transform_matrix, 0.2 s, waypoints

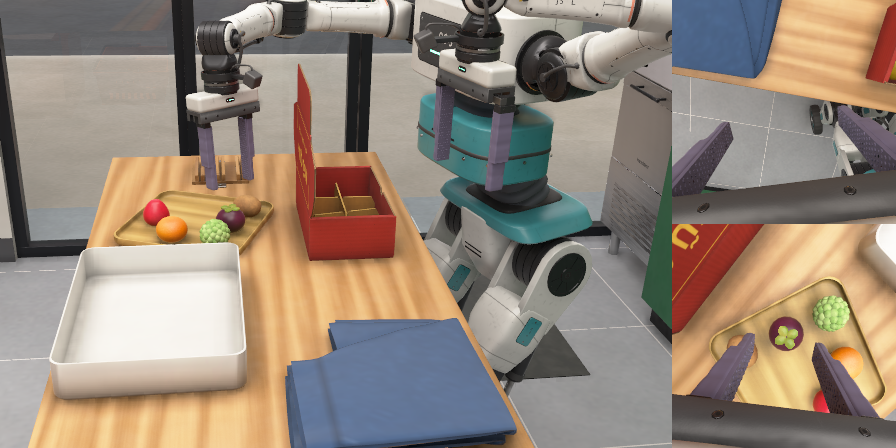R 567 -61 111, -3 9 -100, 97 25 -1, 70. L 339 365 249, 0 0 -100, 0 -100 0, 128. Base. Camera 1058 1345 691, -41 -81 -41, -90 44 3
right matrix: -0.251 0.967 -0.033 0.567 0.963 0.253 0.091 -0.061 0.096 -0.009 -0.995 0.111; gripper: 0.070
left matrix: 1.000 0.001 0.000 0.339 0.001 -1.000 0.001 0.365 0.000 -0.001 -1.000 0.249; gripper: 0.128
base: 0.000 0.000 0.000

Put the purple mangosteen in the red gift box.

right matrix: -0.244 0.969 -0.028 0.570 0.964 0.245 0.099 -0.057 0.103 -0.002 -0.995 0.097
left matrix: 1.000 0.001 0.000 0.339 0.001 -1.000 0.000 0.365 0.000 0.000 -1.000 0.249
